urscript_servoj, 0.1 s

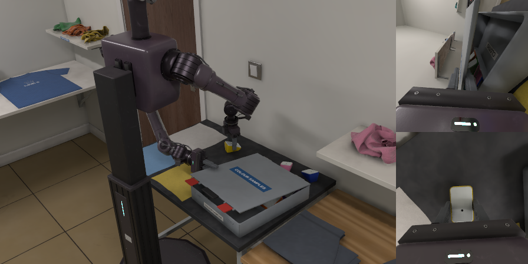R joints 47 26 -76 73 -71 -34 155, 452 -120 54, 0 0 -100, -48 -88 0, 49. L joints 29 3 -127 68 41 17 -39, 169 -254 113, 5 -100 -4, -14 3 -99, 13. Torso joints 900. Base. Camera -971 -1297 1137, 62 62 -48, 68 -73 -6
servoj([0.8287, 0.4554, -1.3202, 1.2781, -1.2358, -0.5855, 2.7071]) # right
rq_move(140) # right
servoj([0.5107, 0.0510, -2.2154, 1.1924, 0.7069, 0.2883, -0.6816]) # left
rq_move(224) # left
set_torso([0.900])
set_base([0.000, 0.000, 0.0000])

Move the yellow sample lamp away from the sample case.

servoj([0.8089, 0.4355, -1.3342, 1.2401, -1.1887, -0.5897, 2.6737]) # right
rq_move(146) # right
servoj([0.5117, 0.0522, -2.2158, 1.1951, 0.7064, 0.2873, -0.6813]) # left
rq_move(225) # left
set_base([0.000, 0.000, 0.0001])
